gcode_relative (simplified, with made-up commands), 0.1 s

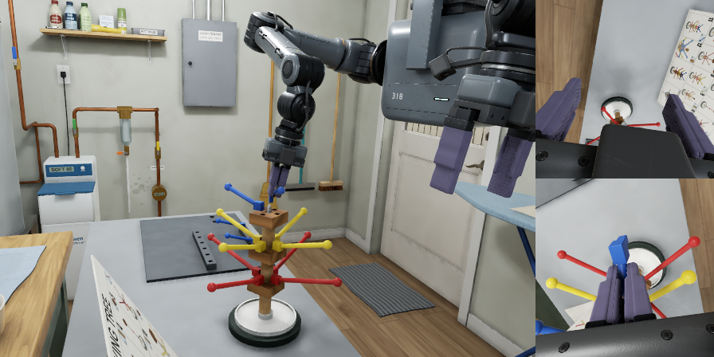R 461 -103 283, 17 -10 -98, -90 40 -20, 8. L 521 413 434, 12 -9 -99, 98 -15 13, 94. Base. Camera 996 673 550, -54 -81 -24, -84 54 4

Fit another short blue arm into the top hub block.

T1 G91 G1 X5.1 Y19.8 Z10.1 A0.2 B0.0 C5.3 S0.0
